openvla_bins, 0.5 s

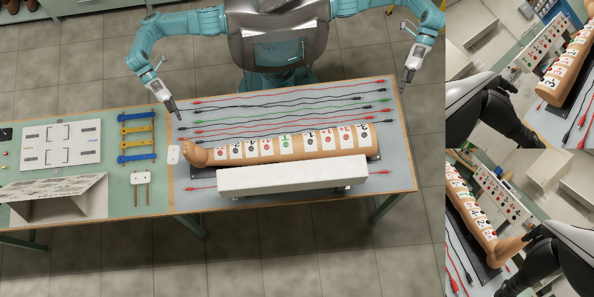R -184 -147 1758, 33 60 73, 42 60 -68, 72, tips 15 -12 123, 16 105 124, 6 44 75. L 647 -243 1673, -3 65 76, 40 -69 60, 72, tips 15 12 123, 15 -105 124, 6 -43 74. Base. Camera 1808, -13 -31 -94

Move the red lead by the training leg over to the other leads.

124 168 136 146 134 129 144 128 138 129 128 117 129 128 128 128 126 171 135 144 117 125 135 128 118 129 128 143 125 128 128 128 128 128 128
